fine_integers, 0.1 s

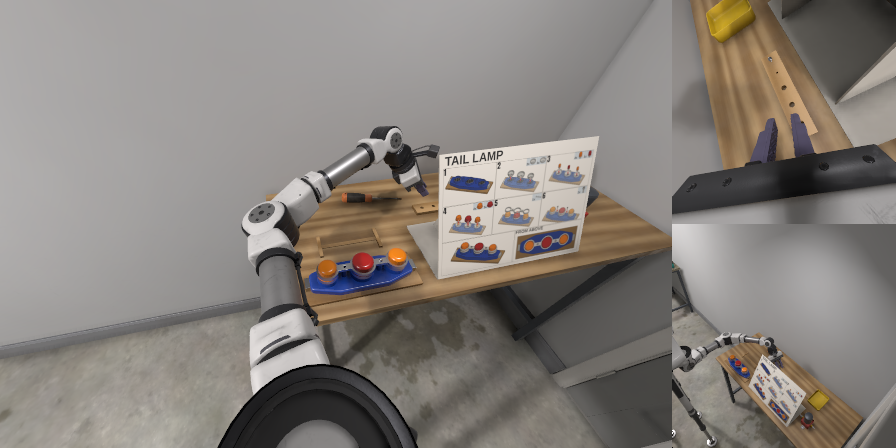R 801 -377 75, 0 -65 -76, -98 17 -14, 20. Base. Camera 250 -13 534, 69 -11 -71, -16 -99 0
80144,-37654,7516,16217,-20344,7436,2031,0,0,0

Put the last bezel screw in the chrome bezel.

80174,-43480,7663,17680,-17803,7294,2031,-4,-9,1
